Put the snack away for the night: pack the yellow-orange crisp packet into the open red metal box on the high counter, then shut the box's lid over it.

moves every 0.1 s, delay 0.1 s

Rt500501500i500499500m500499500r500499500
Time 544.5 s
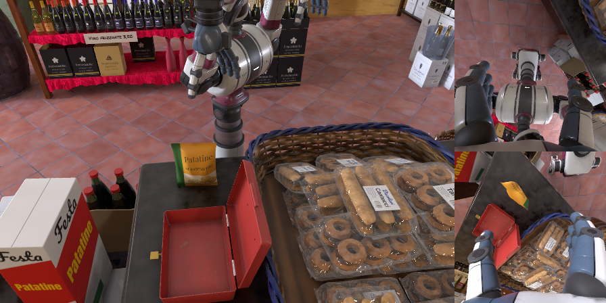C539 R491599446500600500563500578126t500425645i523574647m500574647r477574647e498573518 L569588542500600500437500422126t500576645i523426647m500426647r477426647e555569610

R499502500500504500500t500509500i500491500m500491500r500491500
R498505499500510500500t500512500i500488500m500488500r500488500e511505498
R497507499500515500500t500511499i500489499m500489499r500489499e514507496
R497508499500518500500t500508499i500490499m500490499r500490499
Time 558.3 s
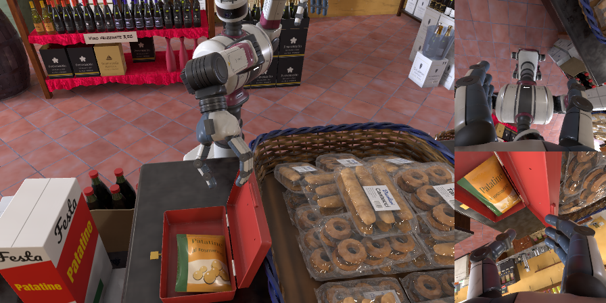C539 R501626384518580442595471489050t500466645i523533647m500533647r477533647e514601491 L569588542500600500437500422126t500576645i523426647m500426647r477426647e555568611

R545510504498485508500
R532519503498489506500
R516526501499493504500
R503529500500496502500
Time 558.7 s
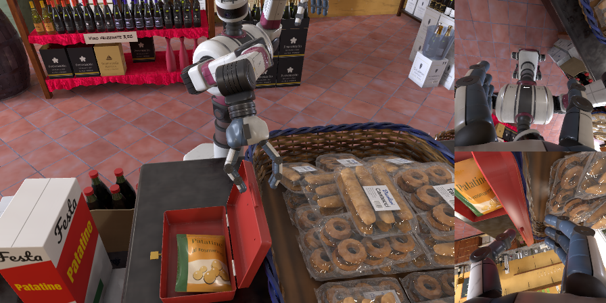C539 R517632385519580444598482508050t500466645i523533647m500533647r477533647e520604493 L570588542500600500437500422126t500576645i523426647m500426647r477426647e555568610

R496526500
R496516500
hold
hold
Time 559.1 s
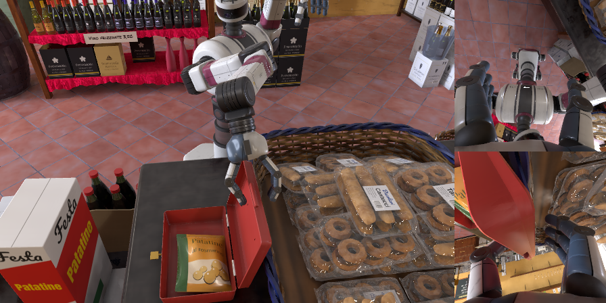C539 R516641385520581444598483510050t500466645i523533647m500533647r477533647e523608494 L569588542500600500437500422126t500576645i523426647m500426647r477426647e555568610

hold
R482495498500500498500
R465490496500500495500
R453485496501500491500
R450484496502501487500
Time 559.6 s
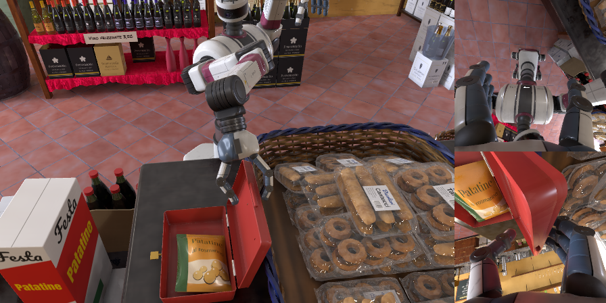C539 R510639384523580444597480510050t500466645i523533647m500533647r477535647e519605492 L570588542500600500437500422126t500576645i523426647m500426647r477426647e555568610

R452491495502500484500
R456500495502500482500
R460510496502500482500m500499500
R462517496501500482500
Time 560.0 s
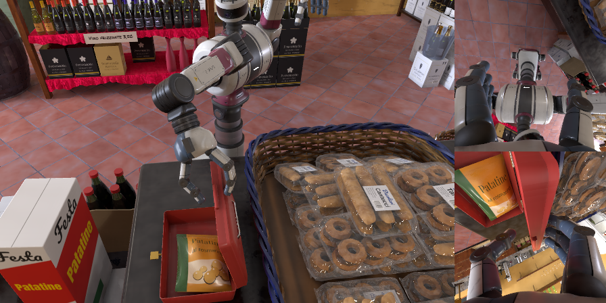C539 R490635382540575447590458509051t500466645i523533647m500534647r477533647e501598485 L569588542500600500437500422126t500576645i523426647m500426647r477426647e555568611

R465522496501500482500
R468524497502500482500
R473525498502500482500
R478525498502500482500
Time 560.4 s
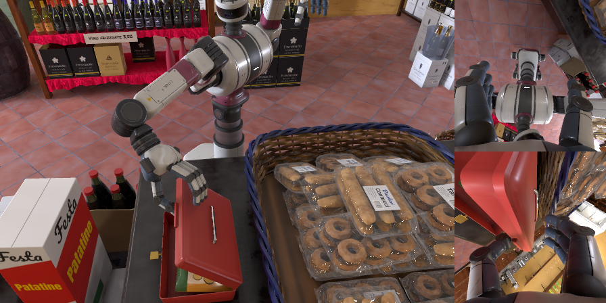C539 R475644381558563448576436508051t500465645i523533647m500533647r477533647e483599478 L569588542500600500437500422126t500576645i523426647m500426647r477426647e555568611

R481526498501500482500
R483526499501500483500
R486523499501500485500
R489519499501500487500
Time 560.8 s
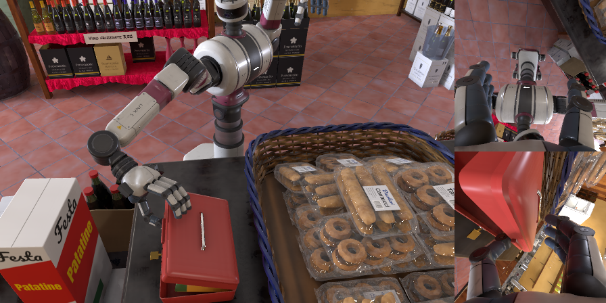C539 R467655380573546450557418506051t500464645i523533647m500533647r477533647e468606473 L569588542500600500437500422126t500576645i523426647m500426647r477426647e555568610

R490515500501500489500
R490511499501500491500t500502499
R489508499501500493500
R488508499501500495500t500503499
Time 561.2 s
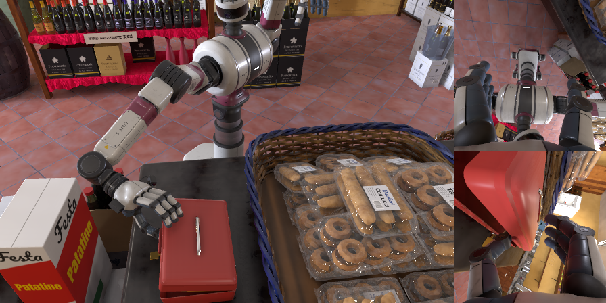C539 R462661380580534450542409505052t500464645i523533647m500533647r477533647e458613470 L569588542500600500437500422126t500576645i523426647m500426647r477426647e555568610

R487507500
R488507500500500499500
R489506499t500504500
R490506499
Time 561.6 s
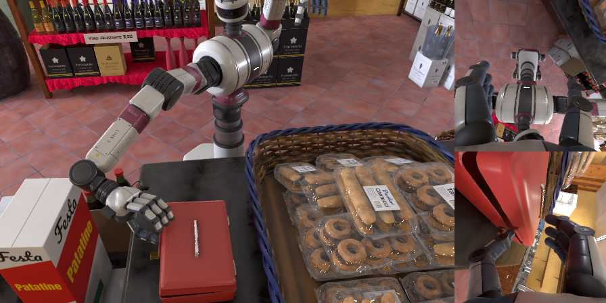C539 R457664379581531451537407504051t500464645i523533647m500533647r477533647e452618469 L569588542500600500437500422126t500576645i523426647m500426647r477426647e555568610

R493504499t500501500
Rt500499500
R500500500t500498500
hold
